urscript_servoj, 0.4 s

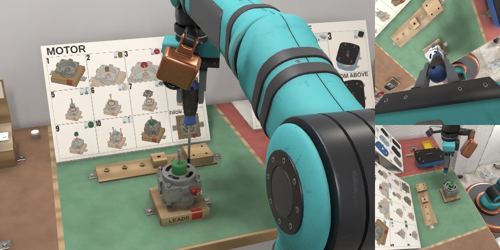R joints 16 -9 99 0 90 -163, 545 -135 257, 0 0 -100, -54 -84 0, 33. Camera -180 280 655, 76 -43 -49, -48 -88 2
servoj([0.2735, -0.1540, 1.7208, 0.0018, 1.5762, -2.8442])
rq_move(178)

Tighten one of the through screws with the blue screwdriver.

servoj([0.2764, -0.1564, 1.7251, 0.0035, 1.5720, -1.9038])
rq_move(253)
